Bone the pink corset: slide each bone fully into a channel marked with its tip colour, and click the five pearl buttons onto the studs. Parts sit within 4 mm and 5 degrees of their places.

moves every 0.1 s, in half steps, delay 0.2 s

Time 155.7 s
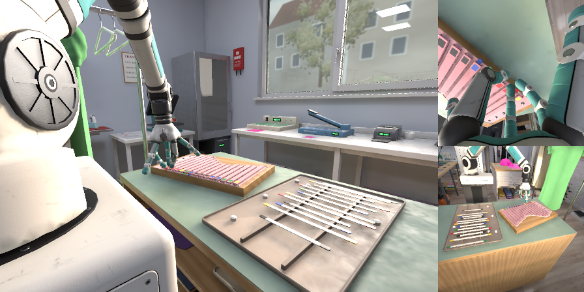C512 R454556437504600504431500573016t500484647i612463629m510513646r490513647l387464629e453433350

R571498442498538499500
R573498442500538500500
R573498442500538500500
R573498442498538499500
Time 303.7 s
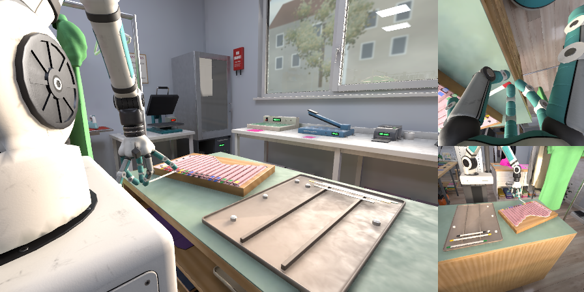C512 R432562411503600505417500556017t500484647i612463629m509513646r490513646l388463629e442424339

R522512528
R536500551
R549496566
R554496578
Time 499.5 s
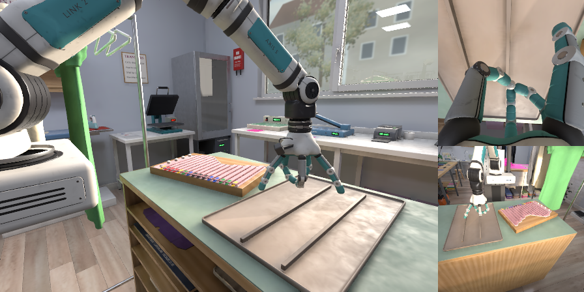C512 R545559393502600498515502599013t500485632i597469640m508512632r492511632l403468641e467435363

R408498561500472500500
R408498561498472499500
R406498560498474499500
R405498562500474500500
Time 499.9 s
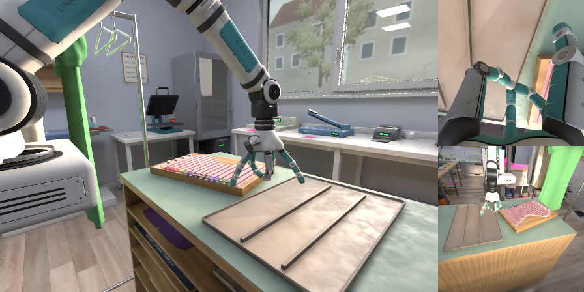C512 R526559407503600497495503600013t500485632i597469640m508512632r492511632l403468641e457429368

R406498560500474500500
R408498561500474500500
R408498561500474500500
R408498561500472500500
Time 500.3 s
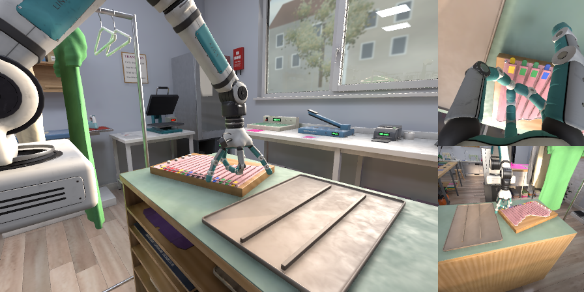C512 R505559420504600496476504597013t500485632i597469640m508512632r492511632l403468641e447425373

R406498558500472500500
R406498558500474500500
R406498558500474500500
R408498561500474500500
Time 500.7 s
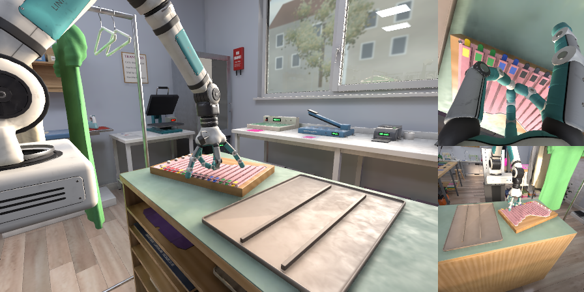C512 R486559434506600497457505590013t500485632i597469640m508512632r492511632l403468641e438424378

R408498561502474501500
R408498559502474501500
R406498558500472500500
R408498561500472500500
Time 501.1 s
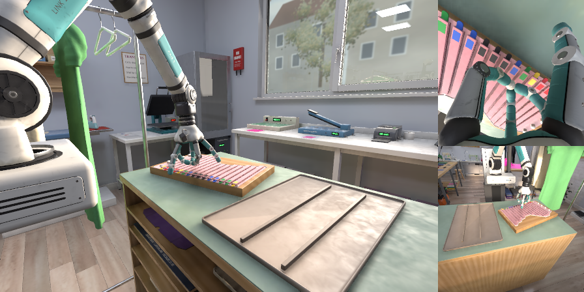C512 R466559447507600498440506580013t500485632i597469640m508512632r492511632l403468641e430424383

R408498559500474500500
R416498553502476501500
R426498547502480501500
R443506535502484501500m500499500r502497498
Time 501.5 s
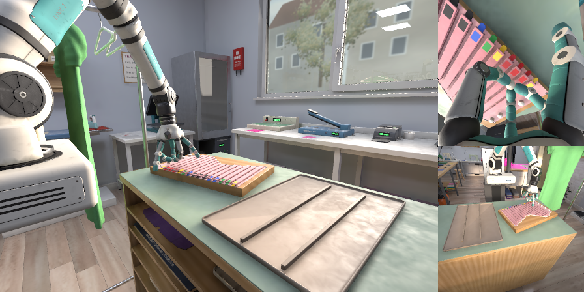C512 R446559460508600499426507567013t500485632i597469640m508512632r492511632l403468641e422426389

R459516524500488500500
R478520513500492500500
R491520504
R498510499
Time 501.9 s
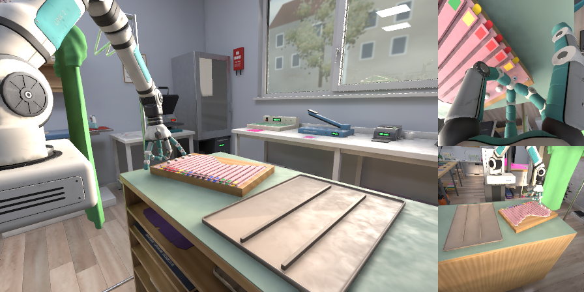C512 R435561467509600500419507558013t500485632i597469640m509512632r492511632l403468641e418429394

R499502498502500501500
hold
hold
hold
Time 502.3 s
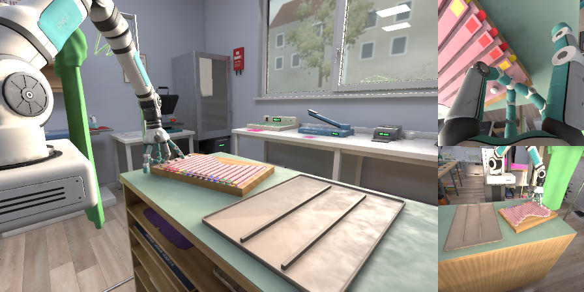C512 R434563468509600500418507557013t500485632i597469640m509512632r492511632l403468641e418430395

hold
R501498496
hold
R501498496
R501498496
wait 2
R499502498i501499500m499499499r501498499l499500499
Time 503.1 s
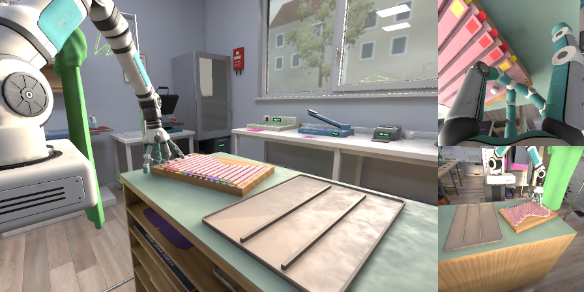C512 R435563468509600500418507557013t500485632i597469640m509512632r492511632l403468641e418430395

R499508498i502499499r501499499l498499499
R499510498i503499498l496499498
R501506498i504499497m499499500r501499499l496499497
R501504498t500501499i504499497l496499497
R501504496i504499497l496499497
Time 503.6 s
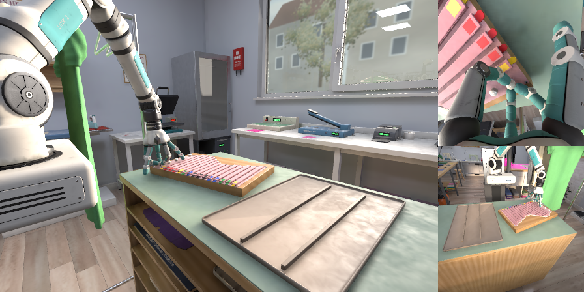C512 R435565468509600500418507557013t500485632i600468639m509512632r492512632l400467639e418431396

Ri503499498
Ri503499498l497499498
Rt500501500
hold
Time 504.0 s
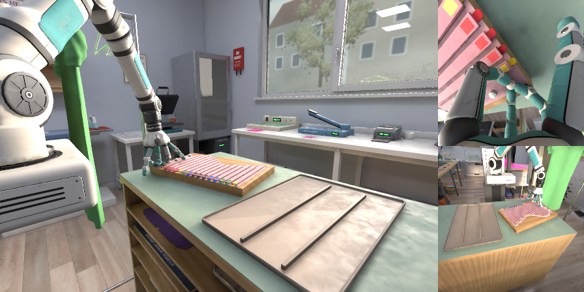C512 R435566468509600500418507557013t500485632i604466636m508512633r492512632l396466636e418431396

Ri501499499l499499499
R499498498
hold
Rl499500499
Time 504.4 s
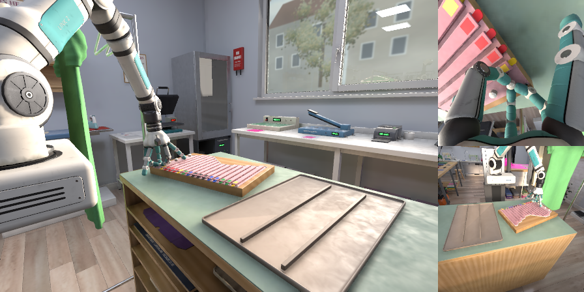C512 R435566468509600500418507557013t500485633i606466635m508512633r492512632l394465635e418431396

Rr500499500
Rt500501500m500500499
Rt500499500m500501500r500501500l500500501
Rm501501500r500501500
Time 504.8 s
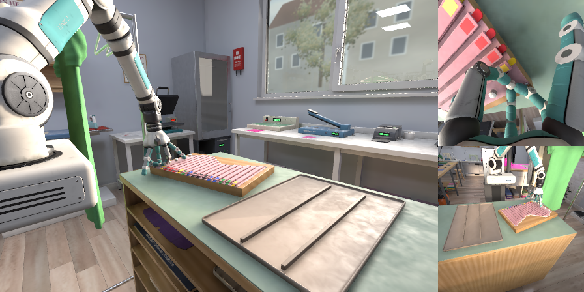C512 R435566468509600500418507557013t500485633i606465634m508511633r492512633l393465634e418431396

Rt500498500r499501500
Rm501501500r499501500
Rt500496500m502503500r498503500
Rt500493500i502500499m504505500r497505500l498499498
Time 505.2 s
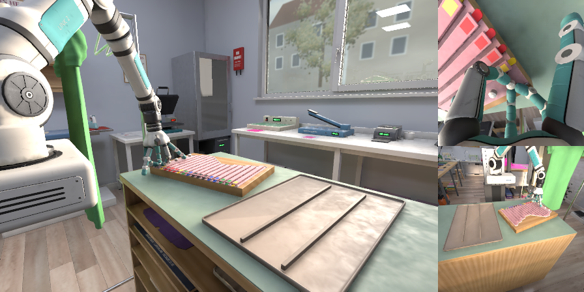C512 R435566468509600500418507557015t500484633i606465634m509512633r491513633l393465635e418431396

Rt500493500i504499497m503504500r497504500l496499496
Rt500494501i505499496l495499496
R501496496t500495501l496499496
R501484496t500496502
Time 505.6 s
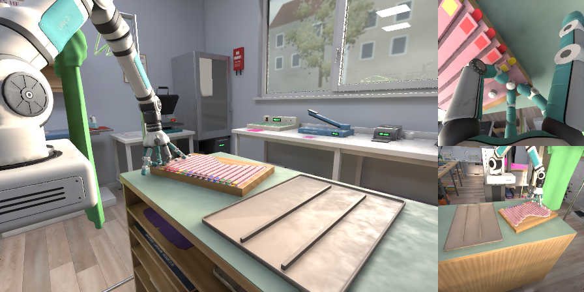C512 R434566468509600500418507557026t500479631i609465633m512517632r488517633l391465633e418431396

R501474498i502499498l499499499
R491476504501500504500t500502501
R483488510499500510500t500503500l499500499
R480494513499500512500
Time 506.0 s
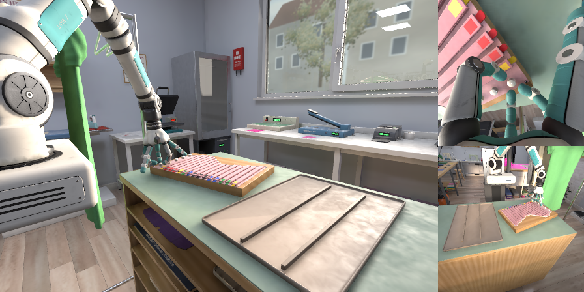C512 R434563468508600501418507557029t500475633i612464630m513517633r488517633l387463629e418430394

R482498512499500512500t500502499
R488502505
R498506499
R499512496
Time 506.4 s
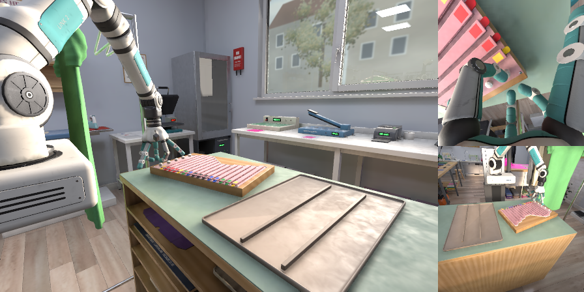C512 R430562471500600500418501557027t500478633i613463629m513517633r488517633l387464629e418431396

R501516496
R499512498
Rt500499503
hold
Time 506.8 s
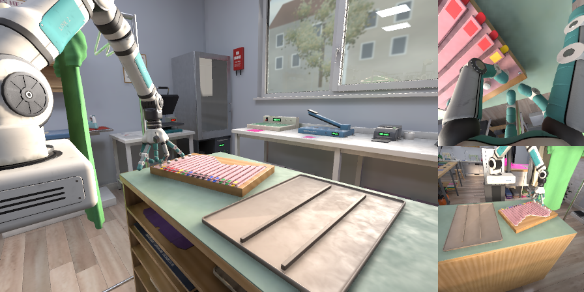C512 R431564471500600500418500557026t500480630i613463629m513517633r488517633l387464629e419432397

Rt500498504
Rt500498504
R499508498t500498505
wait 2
R499486498t500493505m502504500r497503500
R499462496t500487505m505507500r495506500
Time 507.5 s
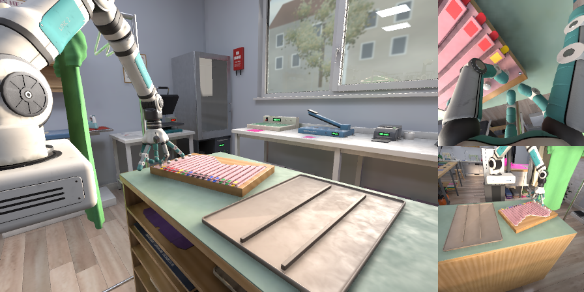C512 R431564471501600500418501557026t500480631i613463629m513517633r488517633l387464629e418432397

R513436483t500486502m506509501r493509501
R527420466t500490503m507509505r493510505
R545420448t500493505m506509508r493509508
R554428434t500492509m505507509r493509511
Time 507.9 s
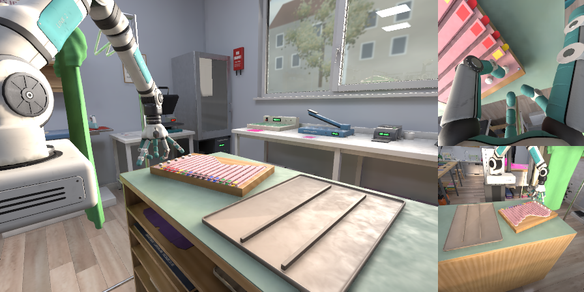C512 R432555469500600500418500557046t500466636i613463629m517524633r483524633l387464629e419426389

R560434429t500491508m507509509r495507507
R559434431t500490505m507510506r494509505
R559436433t500489502m508510504r493509503
R553442437t500489500m507510501r492511502
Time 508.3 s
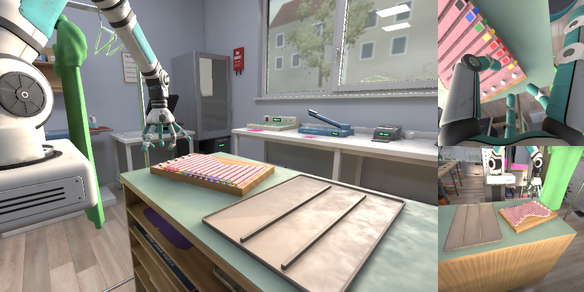C512 R444540456500600500418500557071t500456646i613463629m525535644r475535644l387464629e420417374

R542454449t500488500m507510501r493510501
R530468464t500489500m507510500r493510500
R516484479t500489500m507509500r493510500
Rt500489500m507509500r493510500
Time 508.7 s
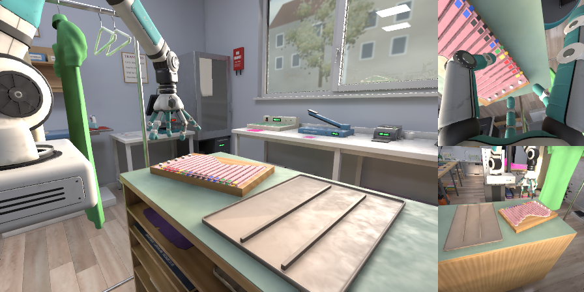C512 R454529444500600500418500557100t500442647i613463629m534547647r466547647l387464629e420413363

Rt500489500m507509500r493510500
Rt500488500m507510500r493509500
Rt500489500m507510500r493509500
Rt500489500m507509500r493509500
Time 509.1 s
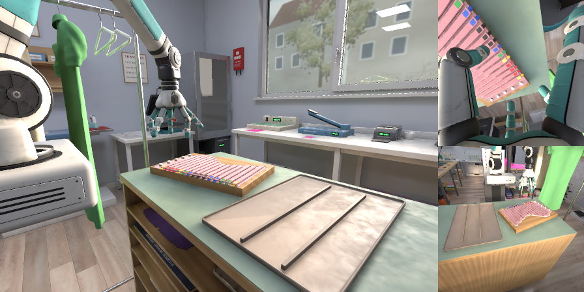C512 R455528443500600500418500557128t500428647i613463629m542558647r457559647l387464629e420412363

Rt500489500m506509500r494509500
Rm505507500r495507500
Rt500495500
Rm501501500
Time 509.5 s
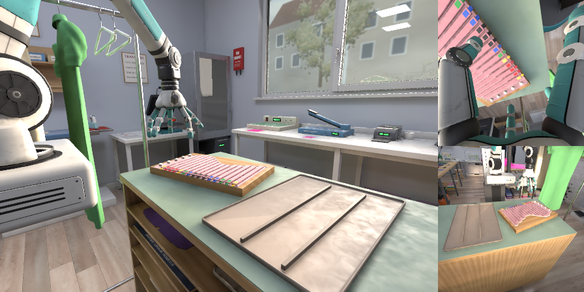C512 R455528443500600500418500557158t500413647i613463629m551570647r449570647l387464629e420412363

hold
hold
hold
hold
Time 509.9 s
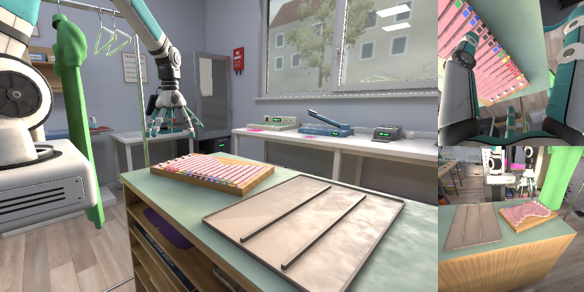C512 R455528443500600500418500557158t500409647i613463629m553573647r447573647l387464629e420412363

hold
hold
hold
hold
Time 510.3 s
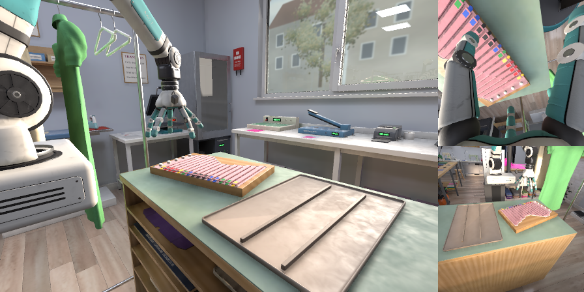C512 R455528443500600500418500557158t500409647i613463629m553573647r447573647l387464629e420412363

hold
hold
hold
hold
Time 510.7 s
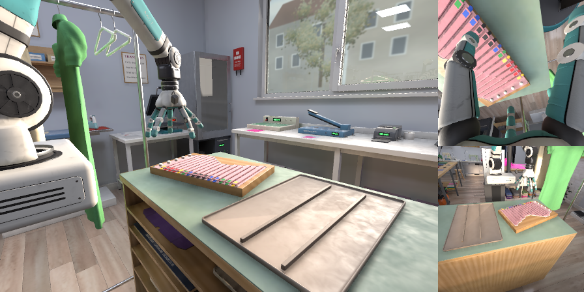C512 R455528443500600500418500557158t500409647i613463629m553573647r447573647l387464629e420412363

done
